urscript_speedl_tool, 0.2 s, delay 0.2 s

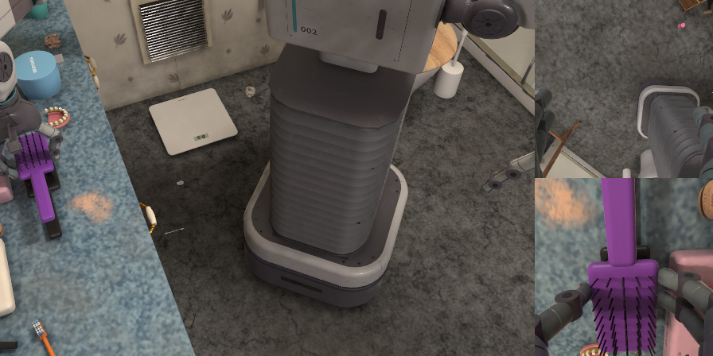R -434 801 658, 0 100 0, -91 0 -41, 58, tips 0 -38 145, 12 38 146, -12 38 146. L 387 622 442, 0 100 0, -93 0 36, 126, tips 0 75 145, 12 -74 147, -12 -74 147. Camera 868, 0 79 61, 100 -1 0

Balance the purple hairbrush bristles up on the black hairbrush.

speedl(in_tool([-0.003, 0.005, 0.022, 0.00, 0.00, -0.02]), a=5) # right
rq_move(166) # right
set_thumb([0.000, 0.000, 0.000]) # right
set_index([0.000, 0.000, 0.000]) # right
set_middle([0.000, 0.000, 0.000]) # right
speedl(in_tool([0.000, 0.000, 0.000, 0.00, 0.00, 0.00]), a=5) # left
rq_move(0) # left
set_thumb([0.000, 0.000, 0.000]) # left
set_index([0.000, 0.000, 0.000]) # left
set_middle([0.000, 0.000, 0.000]) # left
